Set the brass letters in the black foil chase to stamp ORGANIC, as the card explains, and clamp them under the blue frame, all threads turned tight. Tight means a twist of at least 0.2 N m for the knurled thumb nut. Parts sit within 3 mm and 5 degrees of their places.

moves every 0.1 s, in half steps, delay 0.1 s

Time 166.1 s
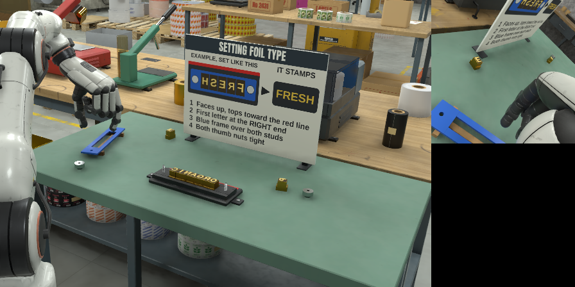C522 R423620581500600500598500481042t521523677i521610678m509562606r486557594l469556585e409552481

R515538511
R512542508t500504500i500498500
R507534504t500506500i500495500
R502526501502502501500t500506500
R499514498t500505500i500495500
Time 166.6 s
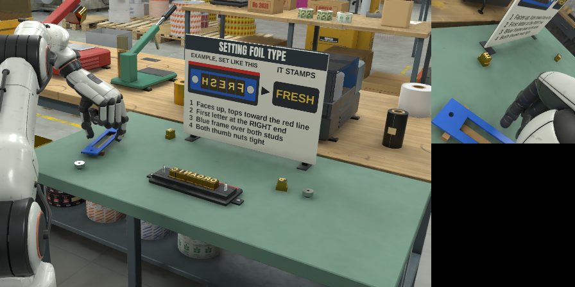C522 R426630584500600499598500481038t521526677i521608678m509562606r486557594l469556585e410556485

R501502496t500505500i500495500
Rt500505500i500495500
Rt500505500i500495500
Rt500505500i500495500
Rt500500499i499500500
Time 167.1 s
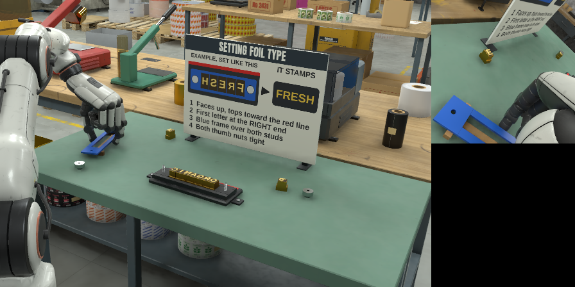C522 R426632584500600500598500481027t521534677i522601678m509562606r486557594l469556585e410556485

Rt500506499i500494499m500500499r500500499l501500499
Rt501513497i501487497m500499495r500500496l501500496
Rt502519496i503481496
Rm500500495r500500496l501501496
Rt501518496i502481496m500500495r500500496l501501496
Rr500500496
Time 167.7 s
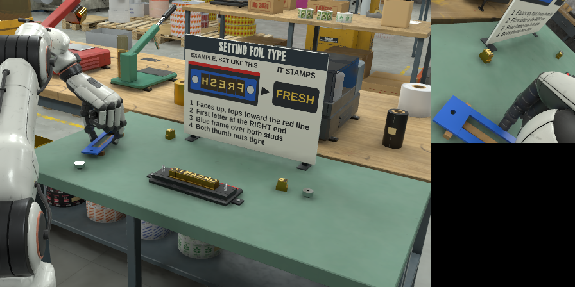C522 R426632584500600500598500480023t521536676i522599678m509561600r486557589l470556580e410556485

Rt501519496m500500496r500501496l500501497
R503496497m500500496r500501496l500501497
hold
Rm500500496r500501496l500501497
R501488498500498500500
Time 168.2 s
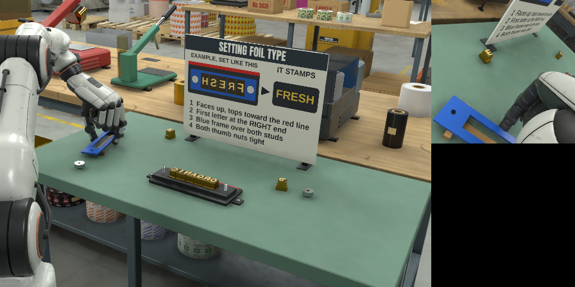C522 R426632584500600500598500481023t521536677i521599678m509561594r486558584l470558576e410556484

R501468496502496499500m500501497r499501497l500501497
R505448491509490498500
R514434481515482498500m500502498r499502499
R526432470520476498500
R538444457520474496500
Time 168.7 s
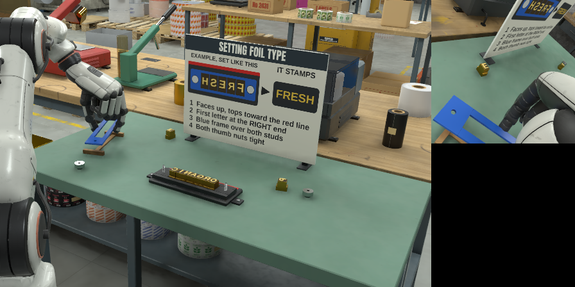C522 R428621582501600508600500491024t521536677i521599678m509563589r486559580l469559572e411547477

R547458449520474496500r500502499
R553472441519476491500
R560480434520474489500
R565488430517472486500
R571492425513472485500
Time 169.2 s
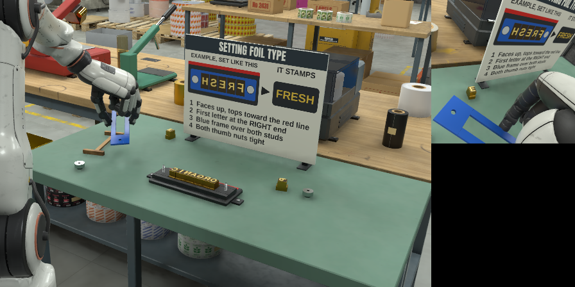C522 R442612568503596526598492517024t521536677i521599678m509564589r486561579l469559572e418526447

R573496424510470482500
R574496422506468481500
R573498424497470482500
R575498425493470483500
R573496432488470486500
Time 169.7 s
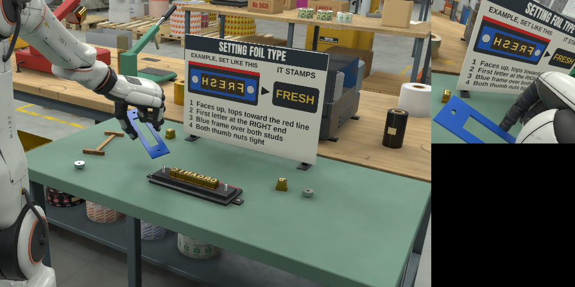C522 R461612549509594532586477545024t521536677i521599678m509564589r486561579l469559572e422519418

R570496435485474489500
R558494447486478492500
R547496456485482495500
R540498464486484498500
R536498469488486498500
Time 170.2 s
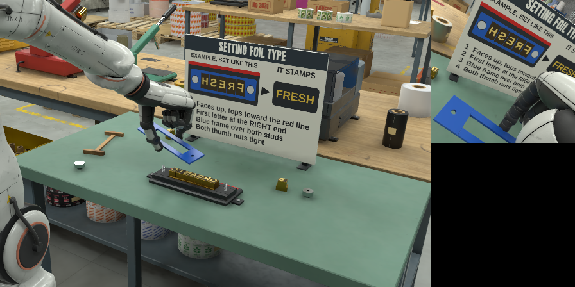C522 R477612533509597521572479566024t521536677i521599678m509564589r486561579l469559572e419520404

R531498472488486498500
R529500473489488501500
R529504473489488501500
R531506474489488501500
R531508474489486503500
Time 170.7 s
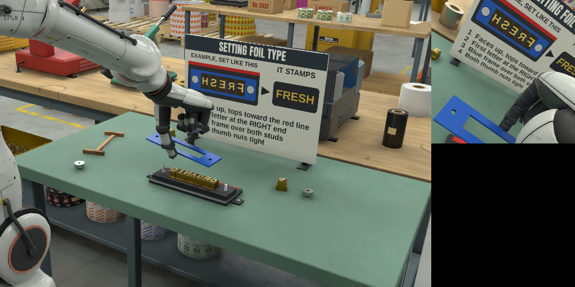C522 R485613525507599512563487577024t521536677i521599678m509564589r486561579l469559572e417520404

R531512474488486505500
R531520474488484505500
R526528477488484505500
R517532484493488504500
R509534492495490503500
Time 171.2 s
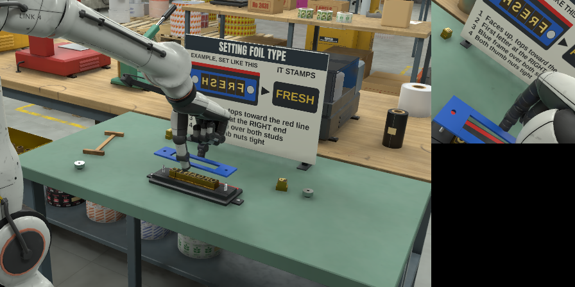C522 R492619519501600502552498585024t521536677i521599678m509564589r486561579l469559572e419519410

R503522497
hold
hold
hold
hold
R500500500
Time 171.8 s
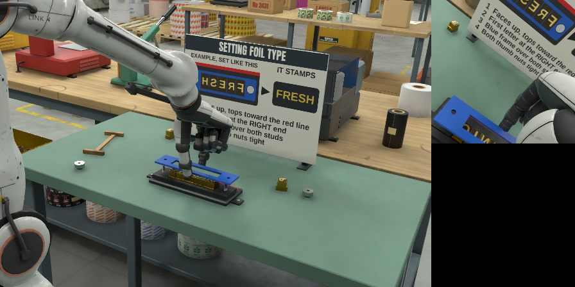C522 R493623518500600500549500587024t521536677i521599678m509564589r486561579l469559572e421519413

R498500499
hold
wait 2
R498500499
R496502499500498500500
R494502498
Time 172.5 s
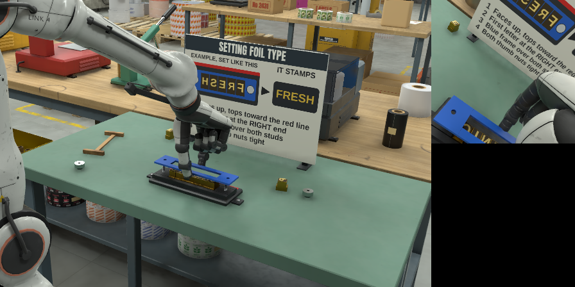C522 R492623518500600500549500587024t521536677i521599678m509564589r486561579l469559572e421519413

R494502498
R496504499
R498508499
R500510500
R501510498
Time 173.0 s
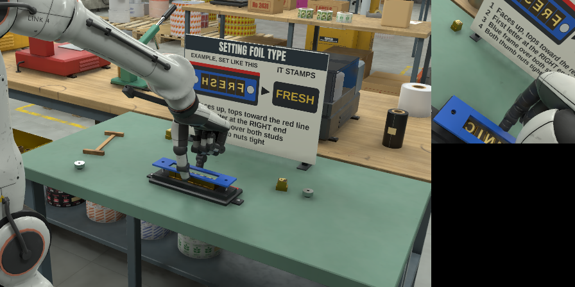C522 R491625518500600500548500588024t521536677i521599678m509564589r486561579l469559572e421519413

R499510498
R499512498
R500512500
R500512500
hold
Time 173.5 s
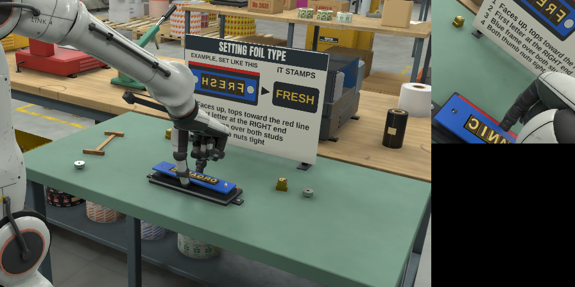C522 R491628518500600500548500588024t521536677i521599678m509564589r486561579l469559572e422519414

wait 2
Rt501514497i502486497
Rt500505499i501495499
Rt500499500i500501500
Rt500499500i500501500
Rt500498500i500501500
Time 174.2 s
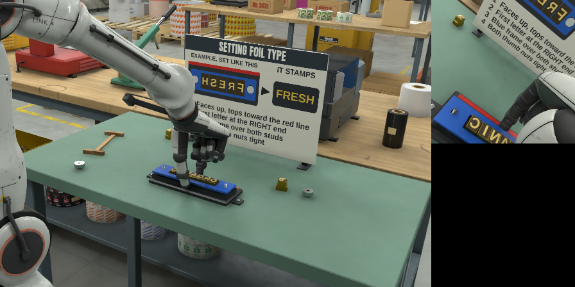C522 R491629518500600500548500588025t521535677i521600678m509564589r486561579l469559572e422519414

Rt500498500i500502500
Rt500494500i500505500m500499503r500499502l500499502
Rt500489500i500511500m500499508
Rt500491500i500507500m500497510r500497508l500499506
Rm500499510r500498505l502496506
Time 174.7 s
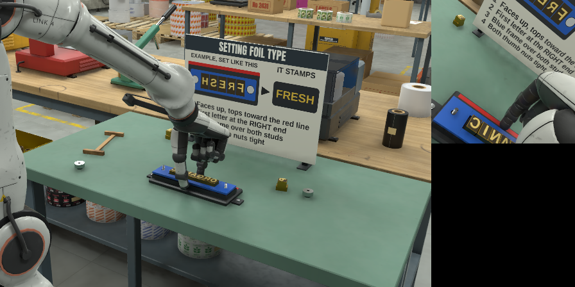C522 R491629518500600500548500588036t521528677i521607678m509563592r486560581l469558573e422519414

R501496498m500500508r500496506l501498508
R501484498i500499500r500497505
R500470500m500501503l500501504
R500462500r500500503l501500502
R499464498r500501502l501500502
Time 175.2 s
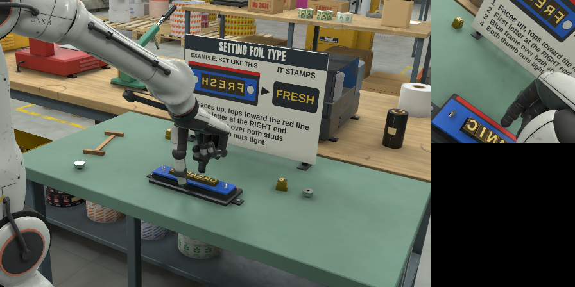C522 R491626518500600500548499587042t521523677i521610678m509562604r486555591l469556583e421519413

R499476498r500501502
R500492500r500501502l500500501
hold
hold
hold
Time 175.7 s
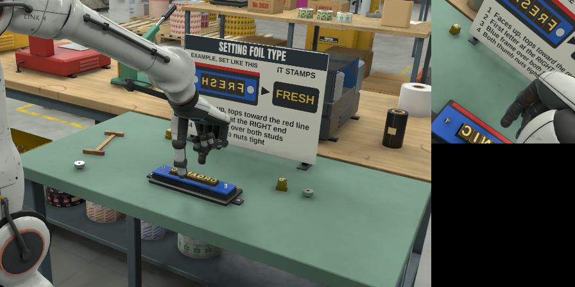C522 R491621518500600500548500588042t521522677i521610678m509562605r486556593l470556585e420519412

Rt500496501i500506501
Rt500485502i500518502
Rt500472501i500528500
Rt501470498i501526498
Rt501478496i501519496
hold
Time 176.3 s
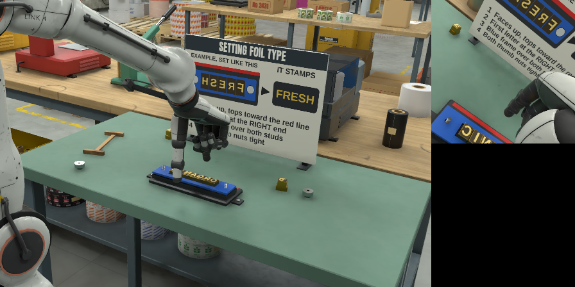C522 R491621518500600500548500588084t521495678i521639679m509562605r486557594l470556585e420519412

hold
hold
hold
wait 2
R489480501503500497500t500510502i500498500
R474462503508500494500t500515502i500493500
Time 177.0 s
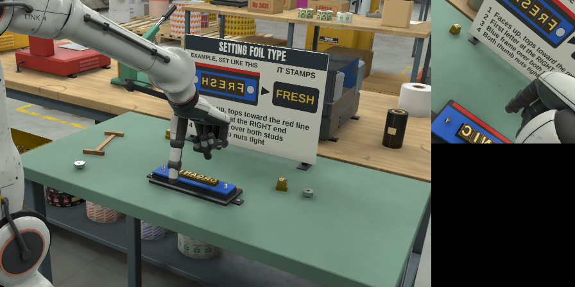C522 R491621518500600500548500588097t522485675i522643678m509562605r486557594l470556585e420519412

R447458509515500492500t499516501i499492499
R424468515517500493500t499512500i499493499
R416480516517500493500t500510499i500492499
R417490519516500496500t500512500i500488500
R421496518515500500500t500512500i500489500
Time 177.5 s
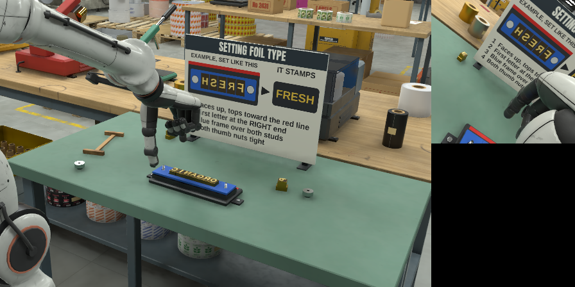C522 R474613522508599514548484586067t521507676i521628678m509562605r486557594l470556585e413521398

R430500516510498501500t500511500i500488500
R428500518508498502500t500510495i500488494
R425500521505500506500t500509490i500488488
R413502524500500508500t501509485i502488480
R404504527495498509500t500504490i502490485
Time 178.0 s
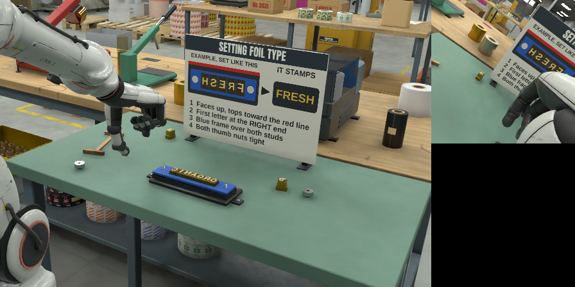C522 R454612528507597522548477585038t521525669i521607668m509562605r486557594l470556585e415523389

R401504531491498510500t501504490i502490492
R401508531484500510500t502508492i501497498
R405520530479500508500t501505494i500496499
R412532530477498506500i500498500
R437544521480498504500t500501499
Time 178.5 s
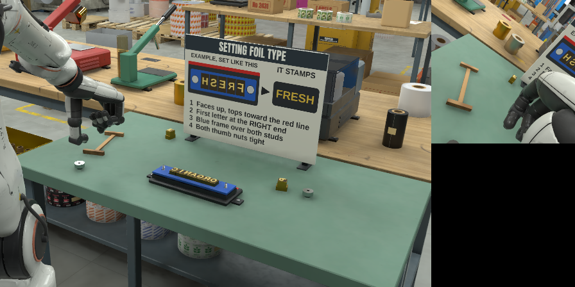C522 R428615535502600509549491587023t523534655i524596656m509562605r486557594l470556585e423520400

R463548512484498504500
R486532504
Rt501504500i501497499m500500499r500501499l501500499
R502498499499500502500t501503501i500500499m500500501r500501500l501500500
Rt500502500i500499499m500499500
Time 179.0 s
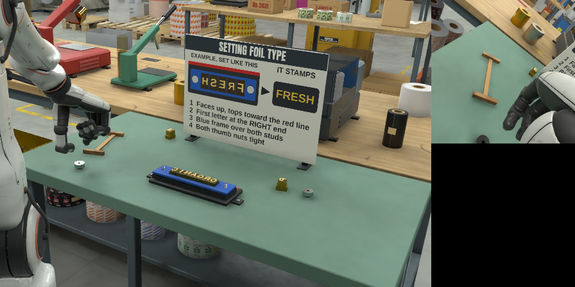C522 R420623538501600500549500587019t524537654i525593656m509562605r486557593l470556585e422519412

Rt500501500i499501500m500500501r500500501
Ri500501501
hold
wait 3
R498516506
R494532513
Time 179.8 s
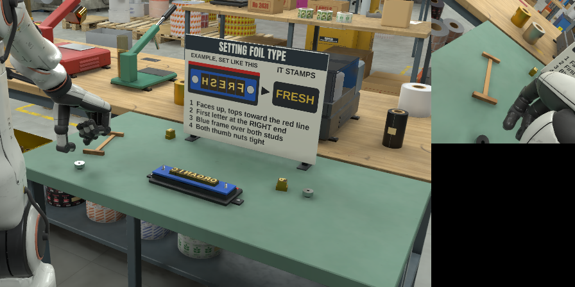C522 R420623538500600500549500587018t524539654i524595657m509562606r486557594l470556585e422519412

R493544515
R495544511t500503500i500497500
R498538506t500505500i500495500
R500528500i500495500
R501512498i500495500
